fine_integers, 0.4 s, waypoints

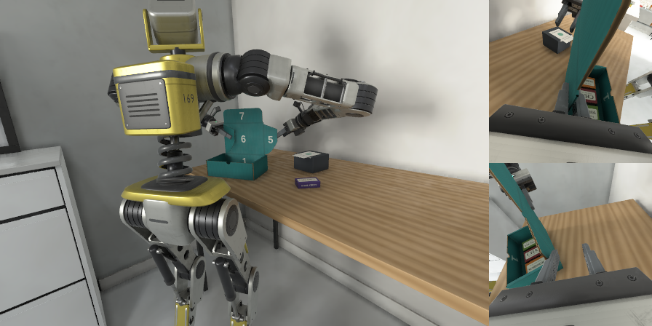R 519 -190 170, 39 77 -50, 89 -45 0, 45. L 508 68 167, -13 -86 -50, -99 15 0, 9. Base. Camera -561 -407 326, 90 35 -25, 34 -94 -6
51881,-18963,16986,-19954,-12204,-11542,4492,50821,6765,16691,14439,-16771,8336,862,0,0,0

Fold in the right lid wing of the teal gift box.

48276,-16699,16772,-17980,-14161,-10391,5216,50823,6784,16726,14432,-16762,8357,8,1,-2,-4
